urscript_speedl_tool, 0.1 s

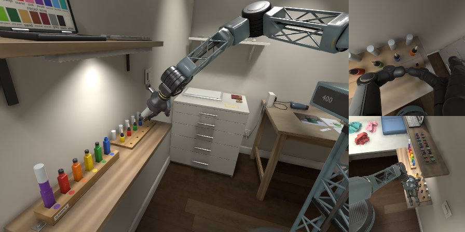R -101 383 822, -40 82 42, 65 -7 76, 5, tips 0 -15 158, 30 109 169, 0 12 160, -30 111 168. Base. Camera 443, 3 41 91, 100 -7 0

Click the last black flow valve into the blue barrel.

speedl(in_tool([-0.026, -0.199, -0.164, -0.07, -0.01, 0.13]), a=5)
rq_move(255)
set_thumb([0.000, 0.000, 0.000])
set_index([0.000, 0.000, 0.000])
set_middle([0.000, 0.000, 0.000])
set_ring([0.000, 0.000, 0.000])
set_base([0.000, 0.000, 0.00])
